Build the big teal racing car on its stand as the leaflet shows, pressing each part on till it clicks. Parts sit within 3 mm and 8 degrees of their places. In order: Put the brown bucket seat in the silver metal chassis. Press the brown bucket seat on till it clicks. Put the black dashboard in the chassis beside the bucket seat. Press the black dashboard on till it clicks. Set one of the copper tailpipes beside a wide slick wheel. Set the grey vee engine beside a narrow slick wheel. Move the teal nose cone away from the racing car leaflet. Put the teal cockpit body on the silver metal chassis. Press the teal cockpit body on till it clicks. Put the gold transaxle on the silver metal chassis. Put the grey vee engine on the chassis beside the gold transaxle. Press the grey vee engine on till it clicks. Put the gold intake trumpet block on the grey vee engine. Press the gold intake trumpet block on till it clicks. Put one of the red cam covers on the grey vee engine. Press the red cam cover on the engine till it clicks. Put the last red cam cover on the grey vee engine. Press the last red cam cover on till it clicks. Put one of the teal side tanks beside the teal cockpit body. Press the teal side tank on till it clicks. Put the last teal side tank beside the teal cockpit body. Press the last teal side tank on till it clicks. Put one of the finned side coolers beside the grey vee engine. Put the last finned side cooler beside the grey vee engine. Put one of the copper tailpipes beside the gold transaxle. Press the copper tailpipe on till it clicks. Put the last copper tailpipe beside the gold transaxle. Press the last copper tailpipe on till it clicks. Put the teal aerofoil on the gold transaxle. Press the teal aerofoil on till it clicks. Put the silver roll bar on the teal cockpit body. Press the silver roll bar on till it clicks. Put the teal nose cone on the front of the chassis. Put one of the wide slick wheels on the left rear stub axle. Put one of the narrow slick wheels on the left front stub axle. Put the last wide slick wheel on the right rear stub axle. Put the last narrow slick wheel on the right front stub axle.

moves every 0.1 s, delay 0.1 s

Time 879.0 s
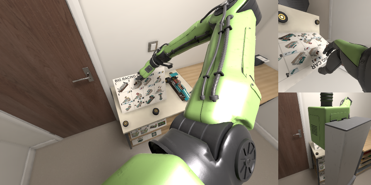C552 R505623381475574562435535432056t515511624i524583626m506582625r490540566e563524334 E462552

R491514457481505498500
R493513457481505497500
R495512456481505497500
R496510456482505496500
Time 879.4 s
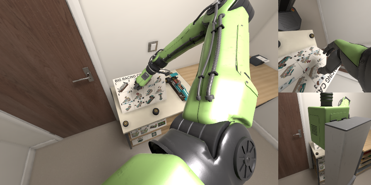C552 R502630362482589542431519430056t515511624i524583626m506582625r490540566e559523335 E462552

R498509456482505495500
R499507457482505494500
R500505458482505494500
R501504462484505494500
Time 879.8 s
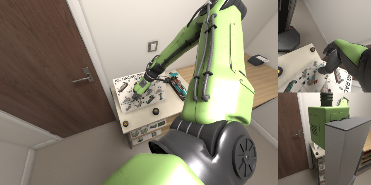C552 R501634343492598518427506432056t515511624i524583626m506582625r490540567e554523337 E462552

R501502469488504495500
R501501477491503496500
R501501483493502497500
R501500491
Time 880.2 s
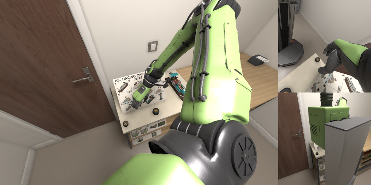C552 R502635331499600502423501436056t515511624i524583626m506582625r490540566e552524337 E462552

hold
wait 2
R500500500500500500500
hold
B500500510
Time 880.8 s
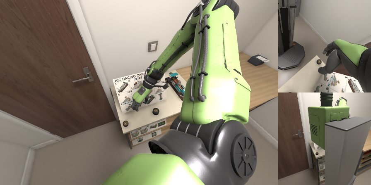C552 R502635329500600500423500436056t515511624i524583626m506582625r490540567e552524337 E462552

B500500527
B500500546
B500500558
B500500564
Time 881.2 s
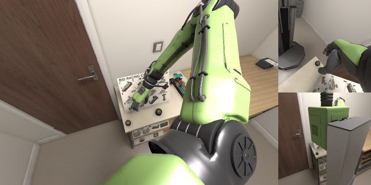C552 R502635329500600500423500436056t515511624i524583626m506582625r490540567e549524338 E462552

B500500561
R500499499 B500500552
B500500536
B500500518
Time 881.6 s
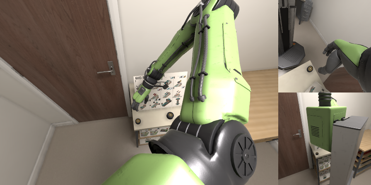C552 R503635329500600500423500436056t515511624i524583626m506582625r490540567e551523338 E462552

R501500500
hold
hold
hold
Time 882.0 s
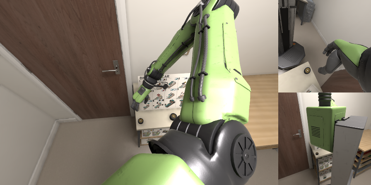C552 R502635329500600500423500436056t515511624i524583626m506582625r490540567e552524337 E462552

hold
hold
R500503500
R500508500e500508500
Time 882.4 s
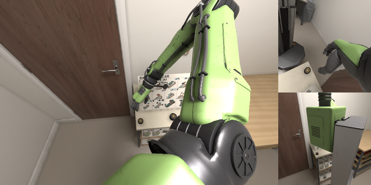C552 R502635329500600500423500436056t515511624i524583626m506582625r490540567e552524337 E462552

R500514500e500514500
R499520500e500519500
R499525500e500523500
R499529500e500526501
